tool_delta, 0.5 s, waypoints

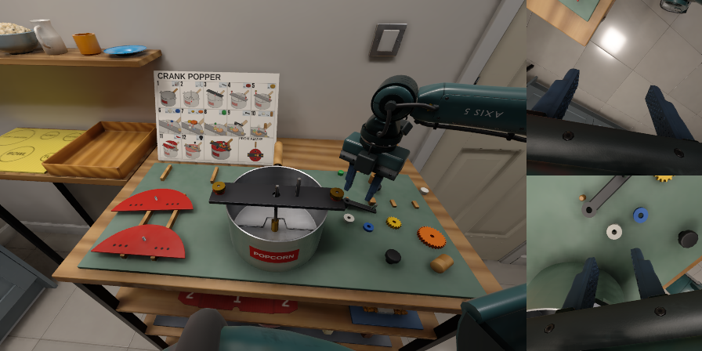R 217 345 354, 0 100 -1, 74 -1 -67, 39. L -427 281 160, 1 100 0, 31 0 -95, 78. Base. Head -13 41. Camera 1313, 0 65 76, 100 0 0

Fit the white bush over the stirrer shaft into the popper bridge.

R504501549501501493500 L500500500 B500500500 E501500
